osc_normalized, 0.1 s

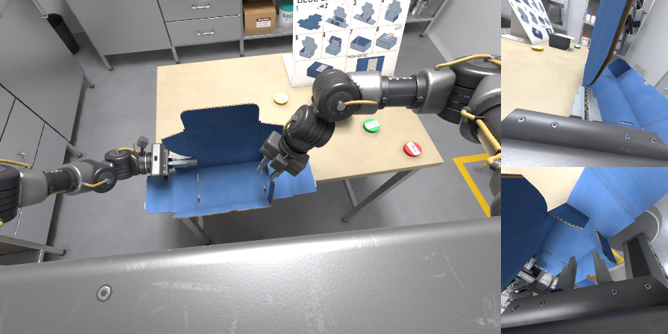R 405 -80 965, -3 40 -92, -56 -77 -32, 31. L 493 135 905, 5 -98 -17, -100 -5 1, 3. Base. Head -6 63. Camera 113 -5 1580, 45 -4 -89, -10 -100 0

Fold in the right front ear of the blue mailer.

[0.028, -0.017, 0.002, -0.055, -0.146, 0.239, 0.45, 0.000, 0.000, 0.000, 0.000, 0.000, 0.000, 1.00, 0.000, 0.000, 0.000, 0.000, 0.000]
